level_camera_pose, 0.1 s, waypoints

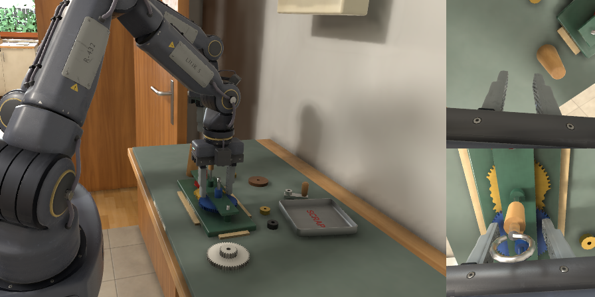R 1 384 829, 0 100 0, 94 0 34, 54. L -38 302 1088, 0 100 0, -48 0 -88, 31. Base. Camera 1330, 2 32 95, 100 -5 0
R500596457500600500594500534054 L490576522500600500452500412031 B500500500

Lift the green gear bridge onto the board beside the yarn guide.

R500596457500600500594500534048 L490576522500600500453500412031 B501501500
